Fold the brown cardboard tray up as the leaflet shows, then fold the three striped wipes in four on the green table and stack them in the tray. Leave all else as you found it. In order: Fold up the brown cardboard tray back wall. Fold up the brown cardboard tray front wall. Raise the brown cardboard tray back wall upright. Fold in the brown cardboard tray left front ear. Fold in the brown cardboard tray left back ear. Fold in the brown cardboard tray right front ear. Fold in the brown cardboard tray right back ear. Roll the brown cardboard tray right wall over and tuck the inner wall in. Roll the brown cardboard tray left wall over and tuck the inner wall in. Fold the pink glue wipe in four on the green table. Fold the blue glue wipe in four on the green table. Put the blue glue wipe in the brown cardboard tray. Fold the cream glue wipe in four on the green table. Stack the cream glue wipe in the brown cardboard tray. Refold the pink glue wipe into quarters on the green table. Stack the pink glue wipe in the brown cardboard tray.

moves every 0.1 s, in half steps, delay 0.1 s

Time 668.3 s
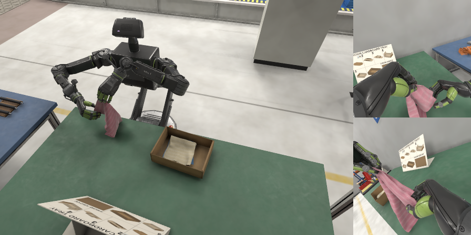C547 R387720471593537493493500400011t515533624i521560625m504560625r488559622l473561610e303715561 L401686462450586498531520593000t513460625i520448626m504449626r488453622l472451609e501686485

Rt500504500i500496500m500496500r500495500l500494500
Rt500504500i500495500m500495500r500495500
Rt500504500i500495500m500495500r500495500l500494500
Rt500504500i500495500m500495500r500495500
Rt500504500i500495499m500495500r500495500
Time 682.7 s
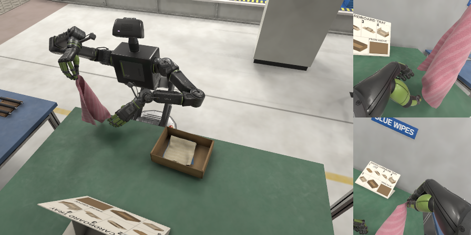C547 R378655465515584448472453416000t514541626i520551626m503547625r488546622l473549610e324662552 L410719460423561516531514594057t515489624i521418625m504418626r488418622l472415609e525717494

hold
hold
hold
hold
hold
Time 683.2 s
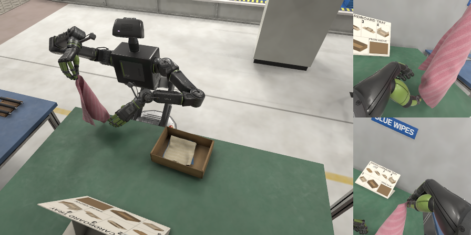C547 R378655465515584448472453416000t514541626i520551626m503547625r488546622l473549610e324662552 L410719460423561516531514594057t515489624i521418625m504418626r488418622l472415609e525717494

hold
hold
hold
hold
hold
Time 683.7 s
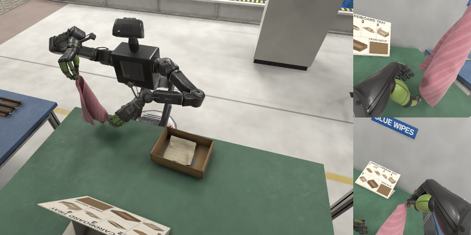C547 R378655465515584448472453416000t514541626i520551626m503547625r488547622l473549610e324662552 L410719460423561516531514594057t515489624i521418625m504418626r488418622l472415609e525717494

hold
hold
hold
hold
hold
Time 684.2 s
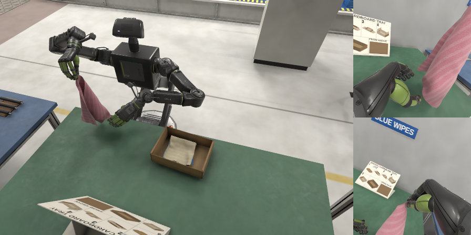C547 R378655465515584448472453416000t514541626i520551626m503547625r488547622l473549610e324662552 L410719460423561516531514594057t515489624i521418625m504418626r488418622l472415609e525717494

hold
hold
hold
hold
hold
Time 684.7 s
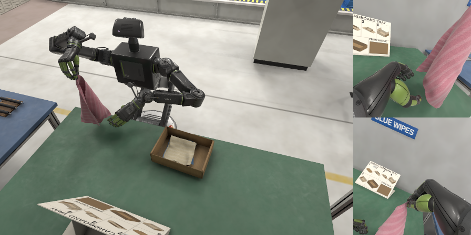C547 R378655465515584448472453416000t514541626i520551626m503547625r488546622l473549610e324662552 L410719460423561516531514594057t515489624i521418625m504418626r488418622l472415609e525717494

hold
hold
hold
hold
hold
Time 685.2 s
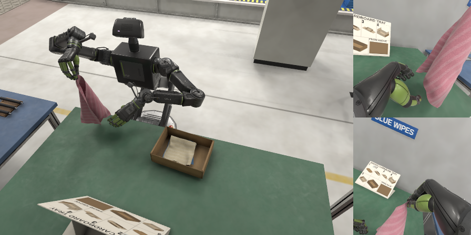C547 R378655465515584448472453416000t514541626i520551626m503547625r488547622l473549610e324662552 L410719460423561516531514594057t515489624i521418625m504418626r488418622l472415609e525717494

hold
hold
hold
hold
hold
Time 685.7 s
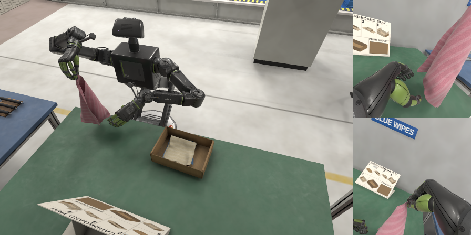C547 R378655465515584448472453416000t514541626i520551626m503547625r488546622l473549610e324662552 L410719460423561516531514594057t515489624i521418625m504418626r488418622l472415609e525717494

hold
hold
hold
hold
hold
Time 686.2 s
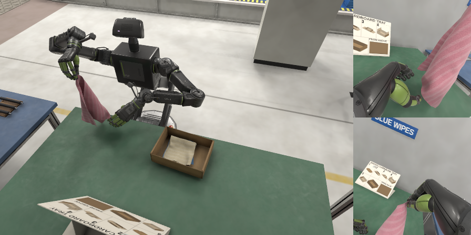C547 R378655465515584448472453416000t514541626i520551626m503547625r488547622l473549610e324662552 L410719460423561516531514594057t515489624i521418625m504418626r488418622l472415609e525717494

hold
hold
hold
hold
hold
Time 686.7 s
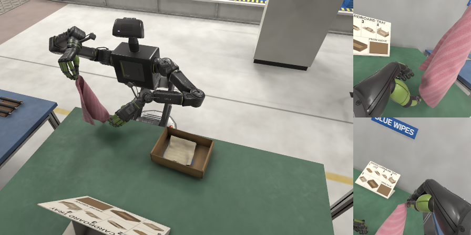C547 R378655465515584448472453416000t514541626i520551626m503547625r488546622l473549610e324662552 L410719460423561516531514594057t515489624i521418625m504418626r488418622l472415609e525717494

hold
hold
hold
hold
hold
hold
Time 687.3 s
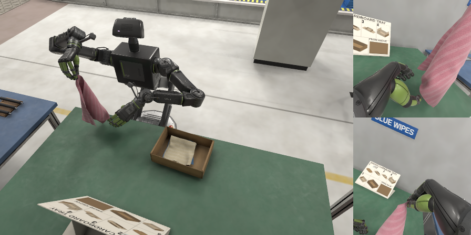C547 R378655465515584448472453416000t514541626i520551626m503547625r488546622l473549610e324662552 L410719460423561516531514594057t515489624i521418625m504418626r488418622l472415609e525717494

hold
hold
hold
hold
hold
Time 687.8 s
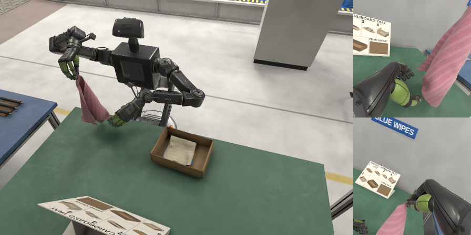C547 R378655465515584448472453416000t514541626i520551626m503547625r488547622l473549610e324662552 L410719460423561516531514594057t515489624i521418625m504418626r488418622l472415609e525717494

hold
hold
hold
hold
hold
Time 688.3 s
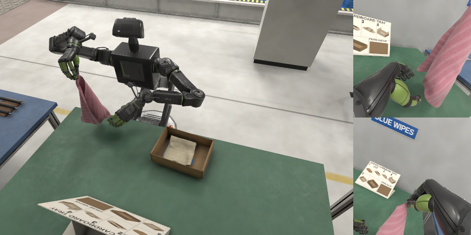C547 R378655465515584448472453416000t514541626i520551626m503547625r488547622l473549610e324662552 L410719460423561516531514594057t515489624i521418625m504418626r488418622l472415609e525717494

hold
hold
hold
hold
hold
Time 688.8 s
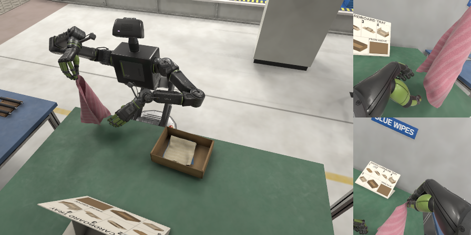C547 R378655465515584448472453416000t514541626i520551626m503547625r488547622l473549610e324662552 L410719460423561516531514594057t515489624i521418625m504418626r488418622l472415609e525717494

hold
hold
hold
hold
hold
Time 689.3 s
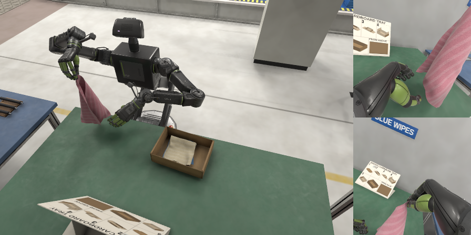C547 R378655465515584448472453416000t514541626i520551626m503547625r488546622l473549610e324662552 L410719460423561516531514594057t515489624i521418625m504418626r488418622l472415609e525717494

hold
hold
hold
hold
hold
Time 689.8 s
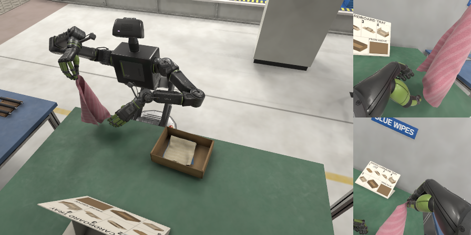C547 R378655465515584448472453416000t514541626i520551626m503547625r488547622l473549610e324662552 L410719460423561516531514594057t515489624i521418625m504418626r488418622l472415609e525717494

hold
hold
hold
hold
hold
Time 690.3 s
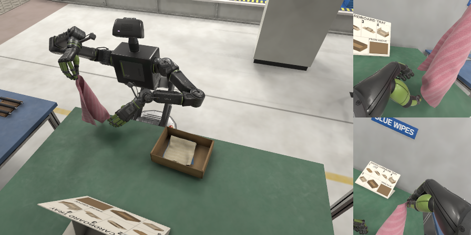C547 R378655465515584448472453416000t514541626i520551626m503547625r488547622l473549610e324662552 L410719460423561516531514594057t515489624i521418625m504418626r488418622l472415609e525717494

hold
hold
hold
hold
hold
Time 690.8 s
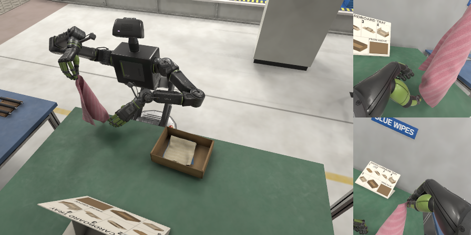C547 R378655465515584448472453416000t514541626i520551626m503547625r488546622l473549610e324662552 L410719460423561516531514594057t515489624i521418625m504418626r488418622l472415609e525717494

hold
hold
hold
hold
hold
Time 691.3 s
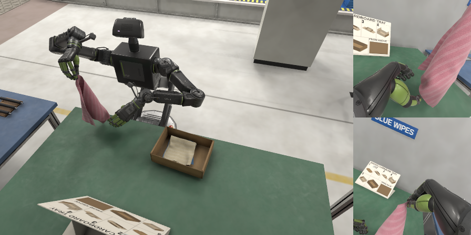C547 R378655465515584448472453416000t514541626i520551626m503547625r488547622l473549610e324662552 L410719460423561516531514594057t515489624i521418625m504418626r488418622l472415609e525717494

hold
hold
hold
hold
hold
